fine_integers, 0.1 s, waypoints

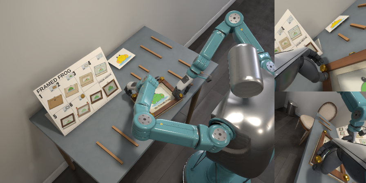R 406 -8 49, -1 0 -100, 37 93 0, 34, tips 15 22 124, 24 71 125, 6 71 125. L 612 166 51, 1 0 -100, -99 -14 -1, 34, tips 15 -22 124, 23 -72 126, 6 -71 125. Base. Camera 43 808 1234, 39 -46 -80, -77 -64 -1
40623,-823,4896,-5930,-30798,56,3357,1517,2241,12396,2420,7110,12514,631,7085,12488,61222,16637,5081,-23695,20593,-89,3411,1508,-2239,12401,2339,-7179,12551,644,-7122,12524,0,0,0

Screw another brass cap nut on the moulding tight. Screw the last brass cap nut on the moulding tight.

40791,-768,4948,-3992,-31118,48,3281,1434,2261,12369,2420,7117,12512,630,7092,12484,61234,16631,5096,-25006,18982,-69,3382,1452,-2241,12408,2339,-7165,12550,643,-7114,12528,36,39,5
